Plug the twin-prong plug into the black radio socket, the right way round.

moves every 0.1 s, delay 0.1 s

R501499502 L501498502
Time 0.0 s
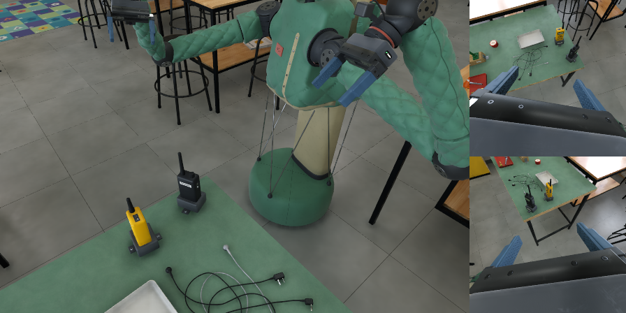C542 R419595492513560421407481470110e413659616 L546584394434568470478521595110e655648416

R501498502 L498502500500498500500
L495509497501494500500
L491517494501490500500
L488523491502486500495
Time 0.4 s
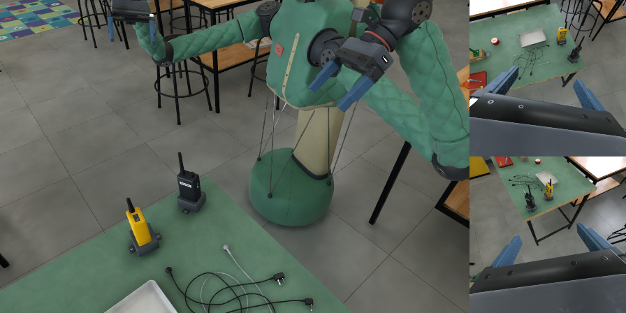C542 R419595492513560421407481470110e413659616 L544587392435569467473520594110e655648416

L486528489502483499500
L486529489502482499489
L486531488502482500500
L486531488501482501490
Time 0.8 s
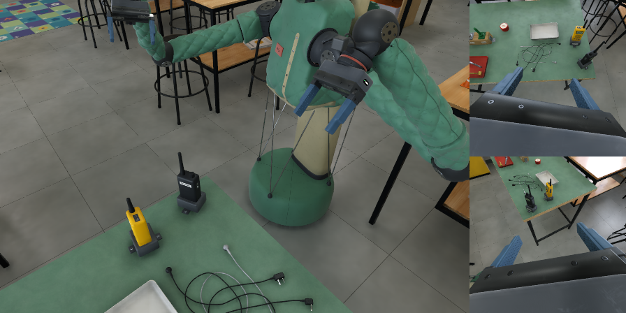C542 R419595492513560421407481470110e413659616 L538600387446571454451518585094e656650417

L486530488501482501500
L487531488501481500490
L488531488500481501500
L488532487500481501490
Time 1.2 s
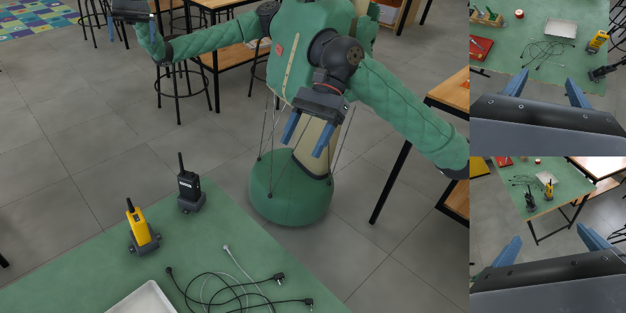C542 R419595492513560421407481470110e413659616 L532614381460571442429516569074e657648417

L489530487500482501500
L489530487500482502490
L490531488500482502500
L491531488499482502490
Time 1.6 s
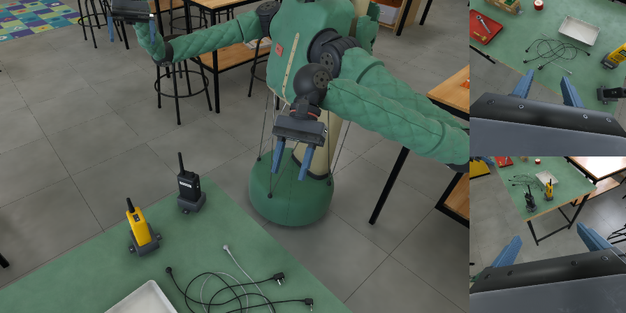C542 R419595492513560421407481470110e413658616 L527628375475570434413514548054e657640416

L491531487499482503500
L492530487499482503491e488441496
L494531487499482503500e482440496
L494532487499482503500e473443495
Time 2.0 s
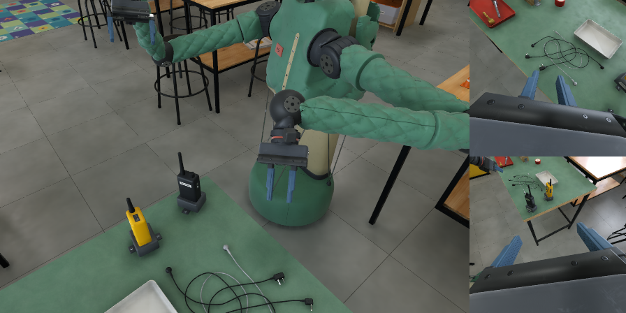C542 R419595492513560421407481470110e413659616 L523642368491569428403511522035e654622414

L495531486499482503500e468447495
L496532486499482504500
L498532485498482504500
L500531484498483504500
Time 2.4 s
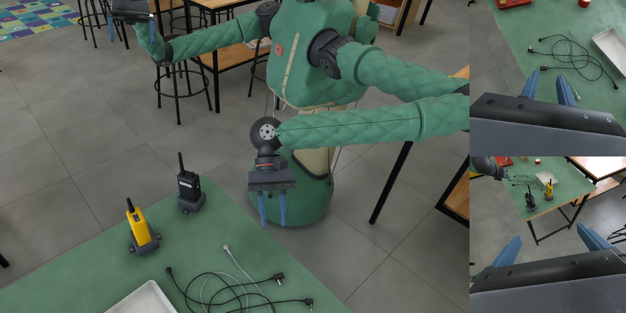C542 R419595492513560421407481470110e413659616 L521657362508567427400506496035e644603413

L502529485499484503500
L504526487499485503500
L504519490499489502500
L504513492499492502500
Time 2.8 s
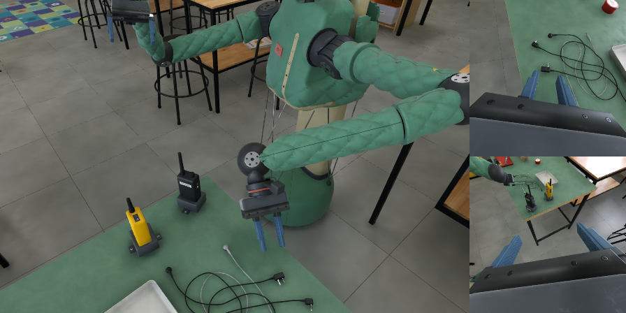C542 R419595492513560421407481470110e413658616 L521669355521566428404502473035e632595411

L503506496499496501500
L502501499
hold
hold
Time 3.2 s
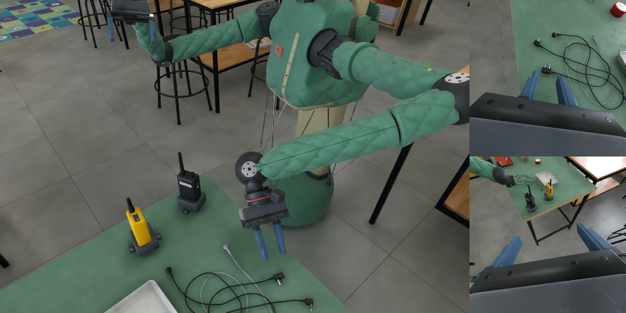C542 R419595492513560421407481470110e413658616 L522672353524566429405500468035e628594410

hold
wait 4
L502497502
L502496503
L502496502
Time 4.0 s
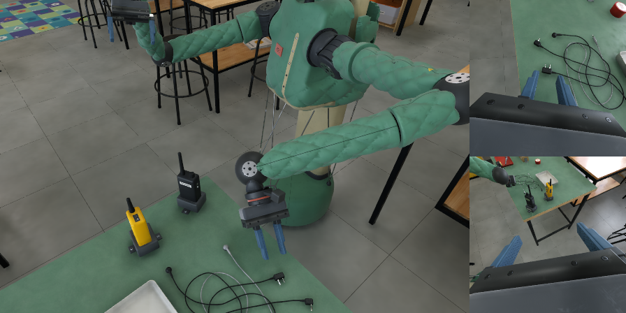C542 R419595492513560421407481470110e413658616 L522672353524566429405500468035e628595410

hold
L501497501500499500500
hold
L501499501
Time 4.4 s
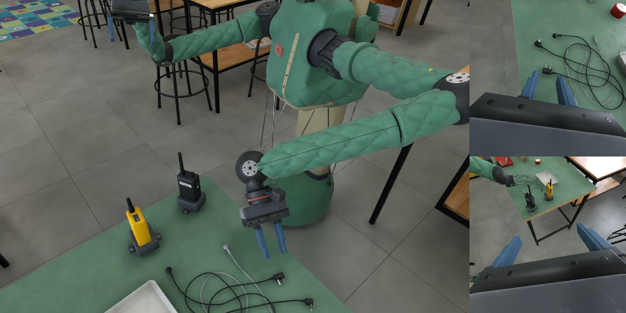C542 R419595492513560421407481470110e413658616 L522672353525566429405500467035e629595410

L502504497
L504509492
L504512490
L504513490
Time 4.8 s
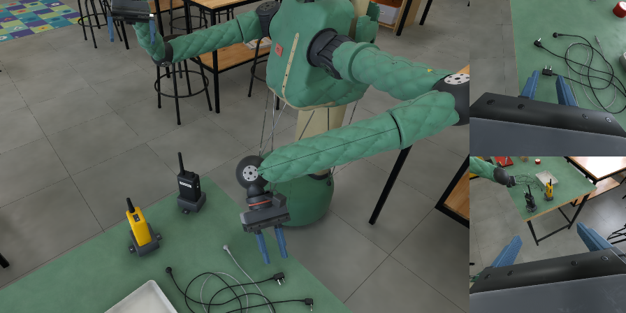C542 R419595492513560421407481470110e413658616 L523675351525566429406501467035e628595410

L504511491
L504508493
L503505495
L502502497
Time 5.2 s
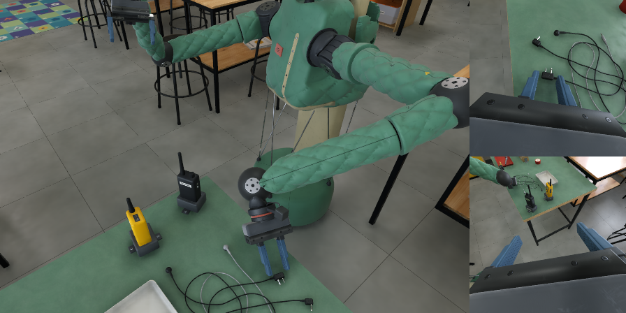C542 R419595492513560421407481470110e413658616 L524680347525566429406500467035e627597409

L502500499
L501499500e493502498
L501499501500500501465e493502498
hold
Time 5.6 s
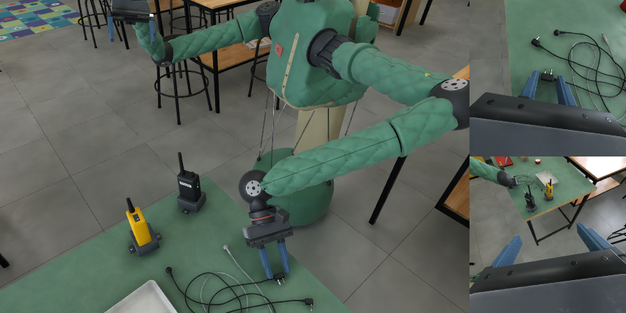C542 R419595492513560421407481470110e413658616 L525681346525566429405500467035e627598409

hold
hold
L501497501
L501493501500502499500
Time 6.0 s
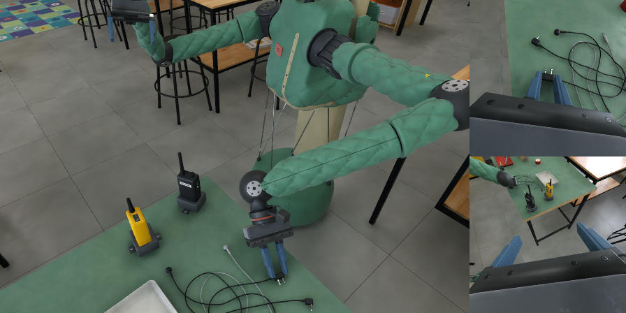C542 R419595492513560421407481470110e413658616 L525682346524566429405500467024e628598409

L500487501500504499500
L500478501499507499500
L499469502499511498500
L498469503499512497500
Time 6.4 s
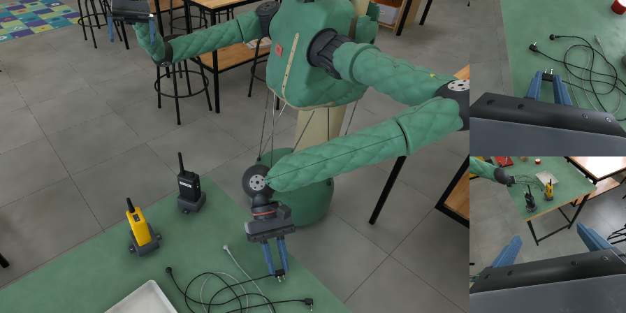C542 R419595492513560421407481470110e413658616 L525676346520566427403501475024e631599410

L498475503498511498500
L498485502498507498500
L500493501499503499500
hold
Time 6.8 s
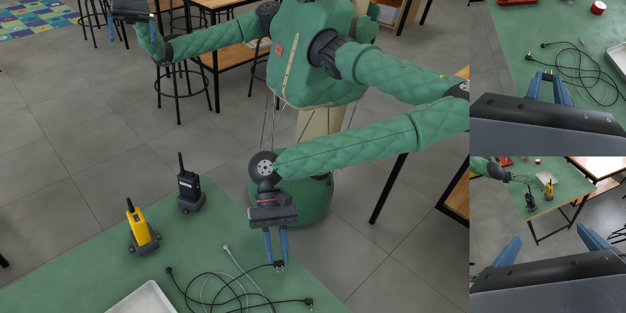C542 R419595492513560421407481470110e413658616 L523667346512564424401504488024e638601411

hold
R501498502 L501497502500501500500
L499496504500504499500
L497496506499509498500
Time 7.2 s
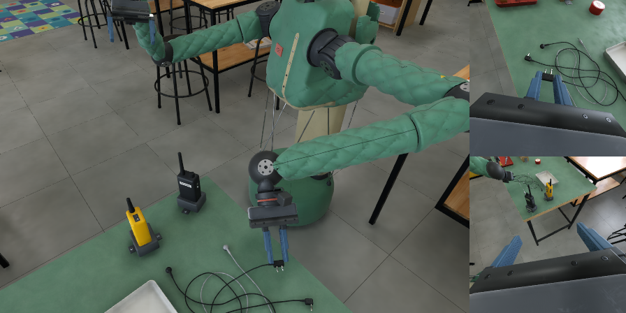C542 R419595492513560421407481470110e413658616 L523667346511564424401504490024e639601411

L494495508498513496500
L493495510497516495500
L492495512497518494500e504509500
L492496513497518493500e504509500
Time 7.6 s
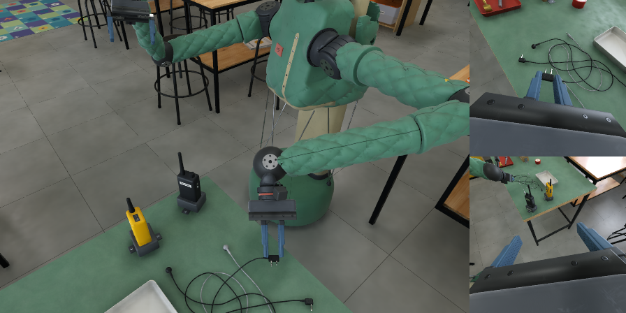C542 R419595492513560421407481470110e413658616 L520666350499562421401511510024e643604412

L492496513496517493500
L491495514495517493500
L491496516495517492500
L491495516495517492500
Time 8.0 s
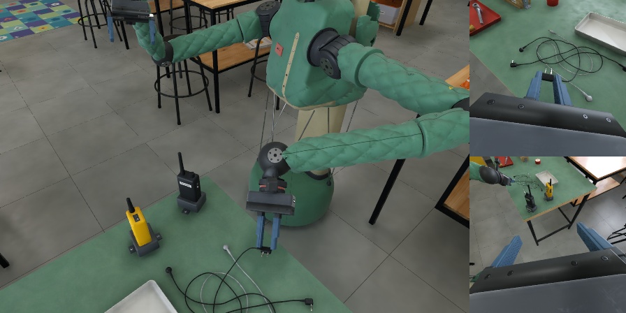C542 R419595492513560421407481470110e413658616 L516665355485558420408523533024e648611413

L492496516495517492500
L492496516495516493500
L492497517494516493500
L492497517494516493500
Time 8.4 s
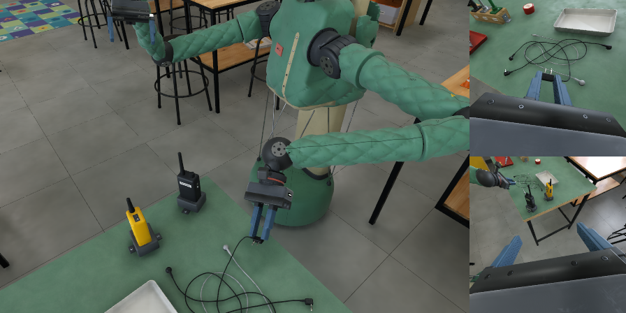C542 R419595492513560421407481470110e413658616 L512664362473554421422536552024e652618413

L492497517494517493500
L492496517494517493500
L491497517493517494500
L490497519492517494500
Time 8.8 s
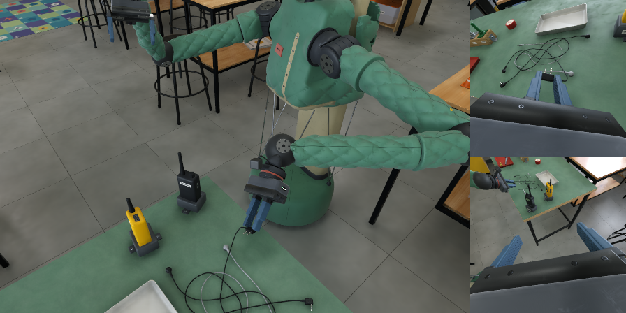C542 R419595492513560421407481470110e413658616 L507664368459551425441548565024e656632415

L490497519492516495500
L490497518492516495500
L490498518492516495500
L489497518491517496500
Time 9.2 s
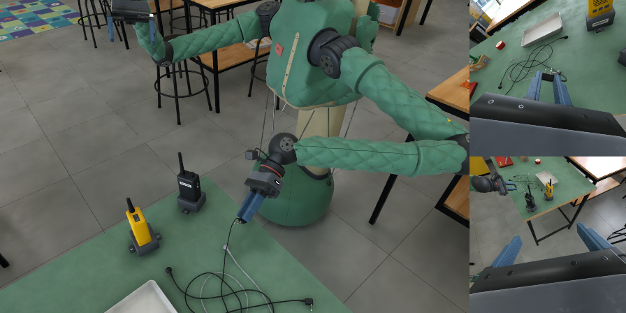C542 R419595492513560421407481470110e413658616 L502664375446547430462560570024e658643417

L489497518491517496500
L489496517490516497500
L488497517489516498500
L488497517489515498500
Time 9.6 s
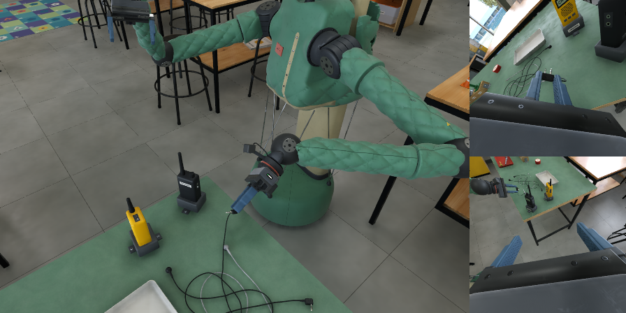C542 R419595492513560421407481470110e413658616 L497663382433541438482572567024e660648418

L489497517488515499500
L489496515488514500500e499491498
L489497515487514500500e500492498
L489496514486513500500e499501499
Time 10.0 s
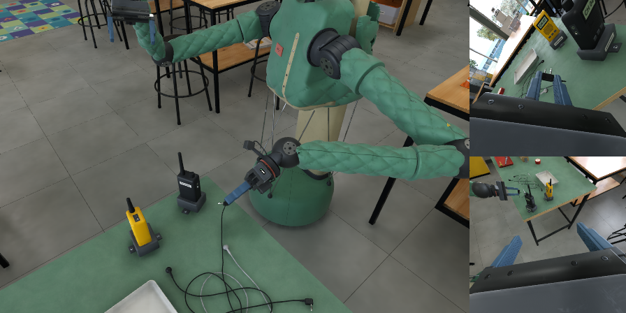C542 R419595492513560421407481470110e413659616 L491663389421532448497583556024e661649419

L490496513486513501500e498517502
L490496512485512502500e495526503
L490496511485511503500e494534505
L490495511484511503500e492539507
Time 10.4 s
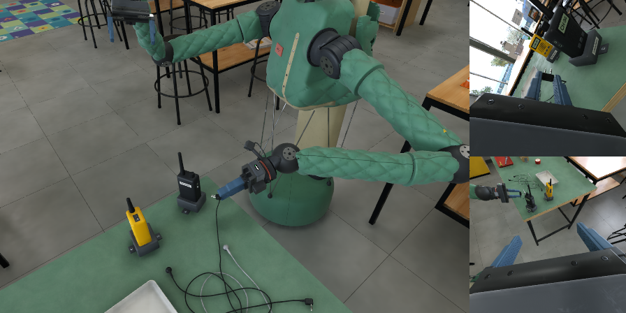C542 R419595492513560421407481470110e413659616 L486662393412521457504593537024e661656421

L491495511484510503500e491542509
L491496510484509504500e490541509
L492496508486508504500e489534508
L494496506488506504500e490529507
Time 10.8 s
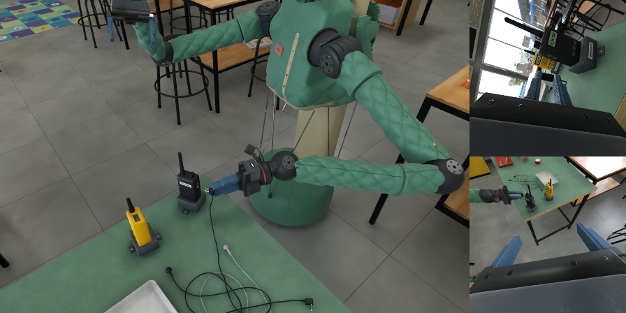C542 R419595492513560421407481470110e413658616 L482661397406508467503599514024e659672424

L496496505490504503500e491520504
L497498504493503502500e493514502
Le494506500
hold
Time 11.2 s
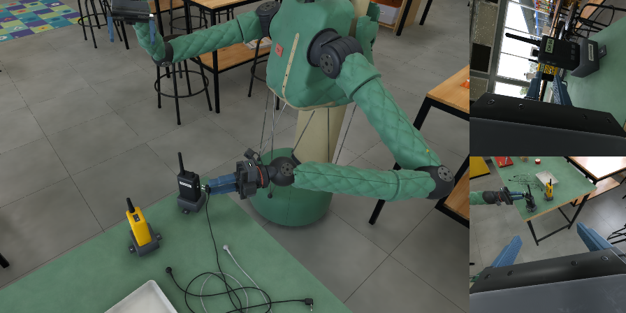C542 R419595492513560421407481470110e413659616 L480661399404500472500600502024e656681427

hold
hold
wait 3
L499499503499499500500e493508500
L498499504e490514502
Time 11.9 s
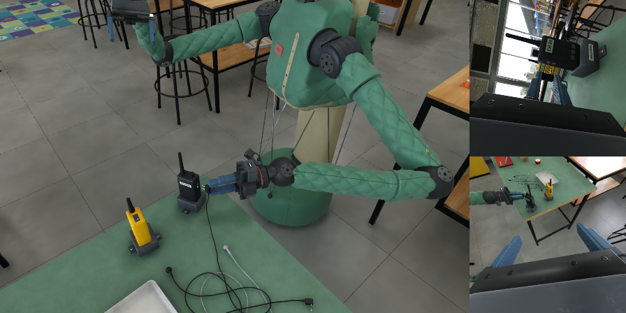C542 R419595492513560421407481470110e413658616 L480661399404500472500600501024e656682427

L497500504500499499500e488517503
L496499504e489513501
L496499504
L498498503
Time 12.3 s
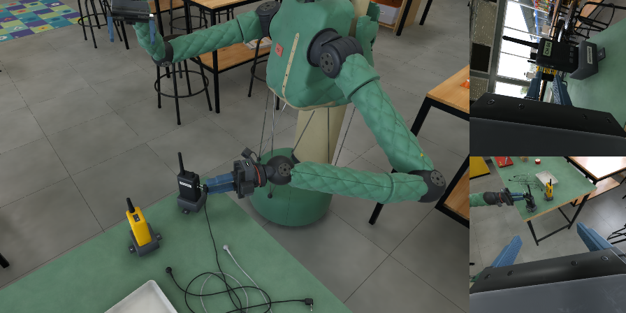C542 R419595492513560421407481470110e413658616 L478661400405501470501600501024e653687429

L498498503e491511502
L498498503
L497498504
L496498504e488513502
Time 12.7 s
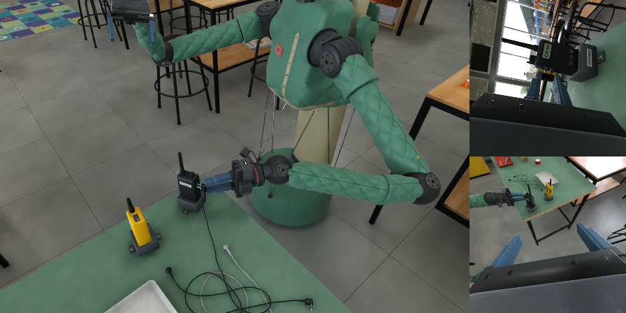C542 R419595492513560421407481470110e413658616 L477661400404501470501600501024e651691430

L495498504
L493498504500500501500e485515503
L492498503e484512502
L491498503e484512501
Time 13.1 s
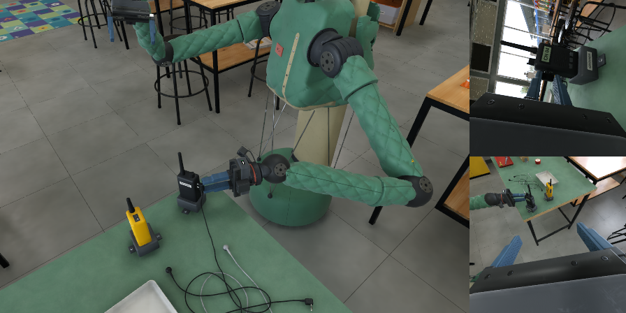C542 R419595492513560421407481470110e413658616 L475661401405501470501600501024e648696431

R500499501 L491498503e484511500
L490498504e484510500
R499499502 L490498504e486506499
Le490502498
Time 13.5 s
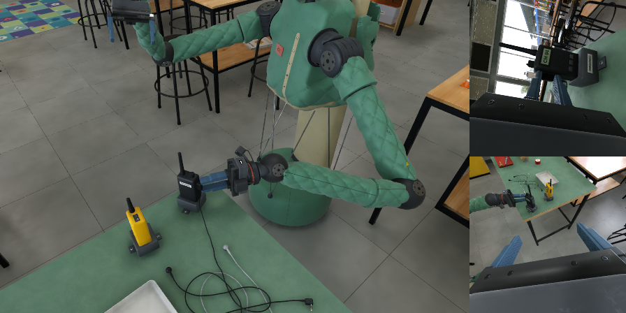C542 R419595492513560421407481470110e413659616 L474661402405501469501600501024e644701433

L496498502e495500498
R500499502 L499498501e497501499
L502498501e499503502
L503498501e498504502
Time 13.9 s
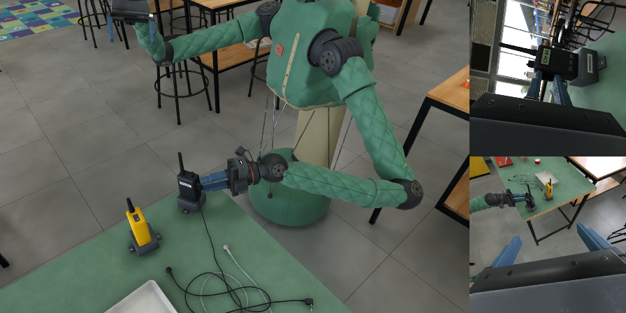C542 R419596492513560421407481470110e413659616 L474661402405501469501600501024e644703434

R502497501 Le498502501
L502498502
R502497501 L503498501
hold
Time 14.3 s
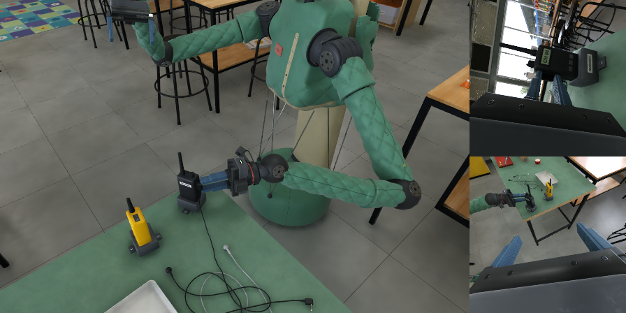C542 R419595492513560421407481470110e413658616 L474661402405501470501600501024e643704435

L503498501500500500522
R501498502
hold
L502499501
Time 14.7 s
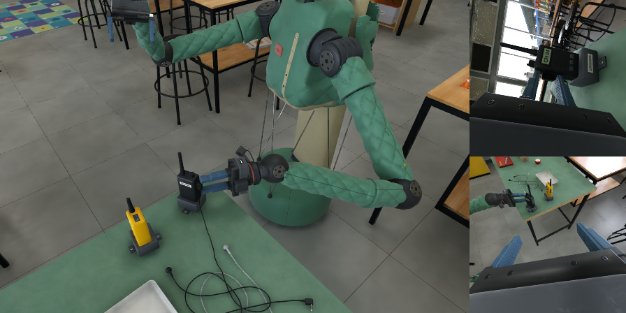C542 R419595492513560421407481469110e413658616 L475661401405501470500600501043e644704435

L501498502
L506497504e499506504
R500499502 L514496505499500500514e504511510
L526493507e518504511
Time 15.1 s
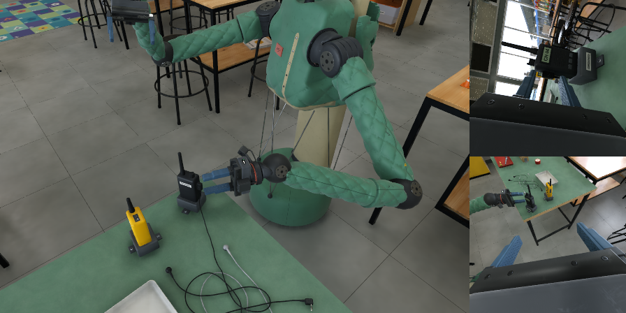C542 R419595492513560421407481470110e413658616 L476661402405501470501600501056e645705436

L538490508500500500515
L545484508
L545481507
L538482505
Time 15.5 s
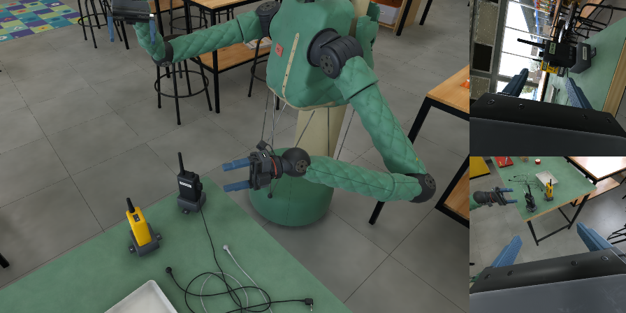C542 R419595492513560421407480470110e413658616 L492656405405501470501600501075e658703441

L526486503
L513491502
R500499501 L504496501
hold
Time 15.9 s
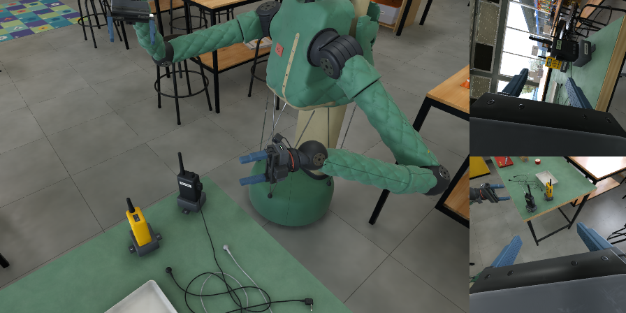C542 R419595492513560421407481470110e413659616 L501652406405501470501600501075e669697445

hold
hold
L501498502
hold
